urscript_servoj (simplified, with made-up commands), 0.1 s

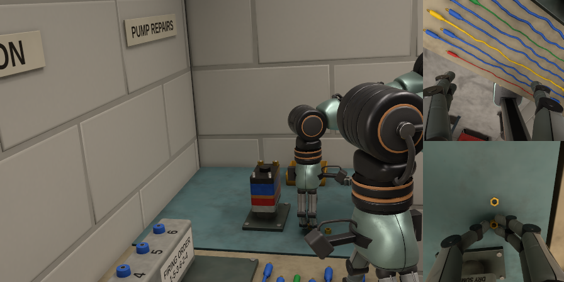R joints 1 14 80 14 -81 -63, 412 -334 22, 0 0 -100, 49 87 0, 7, tips 0 -15 145, 12 10 146, -12 8 146. L joints 24 0 77 0 -101 90, 545 237 162, 0 0 -100, 0 -100 0, 126, tips 0 75 145, 12 -74 147, -12 -74 147. Torso joints 897. Base. Camera 789 687 521, -15 -95 -26, -98 18 -8
right: servoj([0.0107, 0.2419, 1.3969, 0.2468, -1.4110, -1.0957])
right: rq_move(241)
right: set_thumb([0.000, -0.015, 0.145])
right: set_index([0.012, 0.010, 0.146])
right: set_middle([-0.012, 0.008, 0.146])
left: servoj([0.4185, -0.0011, 1.3484, -0.0025, -1.7666, 1.5708])
left: rq_move(0)
left: set_thumb([0.000, 0.075, 0.145])
left: set_index([0.012, -0.074, 0.147])
left: set_middle([-0.012, -0.074, 0.147])
set_torso([0.897])
set_base([0.000, 0.000, 0.0000])

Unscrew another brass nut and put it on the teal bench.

right: servoj([-0.0018, 0.2601, 1.4716, 0.2636, -1.4725, -1.0270])
right: rq_move(220)
right: set_thumb([0.000, -0.019, 0.145])
right: set_index([0.012, 0.016, 0.147])
right: set_middle([-0.012, 0.016, 0.146])
set_base([0.000, 0.000, 0.0002])
